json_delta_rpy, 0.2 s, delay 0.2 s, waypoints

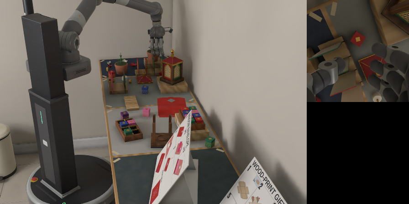R 696 -123 187, 0 -13 -99, -88 -48 6, 40, tips 0 -33 176, 30 30 178, 0 30 178, -30 30 178. Base. Camera -1174 -1859 1087, 65 62 -45, 69 -72 0

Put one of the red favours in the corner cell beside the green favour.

{"arm": {"position": {"x": 2.5, "y": -12.5, "z": -9.2}, "rotation": {"roll": 1.4, "pitch": 0.1, "yaw": -9.0}, "thumb": {"thumb_x": 0.0, "thumb_y": 0.7, "thumb_z": 0.0}, "index": {"index_x": 0.0, "index_y": -0.2, "index_z": 0.2}, "middle": {"middle_x": 0.0, "middle_y": 0.1, "middle_z": -0.1}, "ring": {"ring_x": 0.0, "ring_y": -0.2, "ring_z": 0.2}}, "base": {"forward": 0.3, "left": 0.0, "turn_left": 0.0}}
